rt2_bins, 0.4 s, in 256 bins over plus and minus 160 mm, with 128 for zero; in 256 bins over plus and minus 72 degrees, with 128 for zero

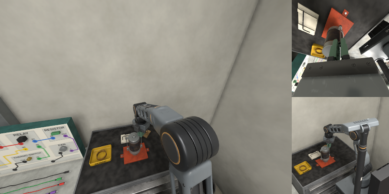R 470 58 180, -1 0 -100, -75 -66 0, 7. Base. Camera 28 143 673, 86 -23 -46, -25 -97 0

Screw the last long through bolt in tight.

0 128 128 128 127 128 44 255 128 128 128
